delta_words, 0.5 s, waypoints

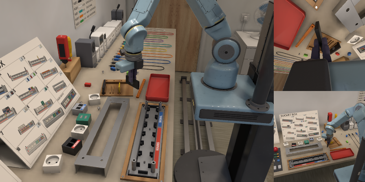R -12 452 895, -1 100 1, -74 0 -67, 7. Base. Camera 1405, 0 50 87, 100 -1 0

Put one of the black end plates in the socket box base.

R right 84 down 36 near 61 ccw 38 close 6 B500499500
